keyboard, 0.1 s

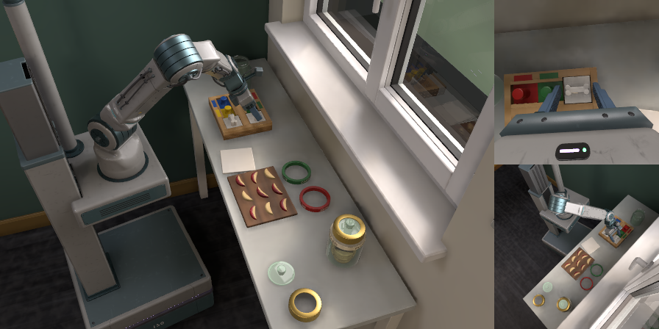R 23 1013 1265, 45 88 14, 31 0 -95, 61. Base. Camera 1079, 0 71 70, 100 1 0

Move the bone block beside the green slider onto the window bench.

> d1 f1 s1
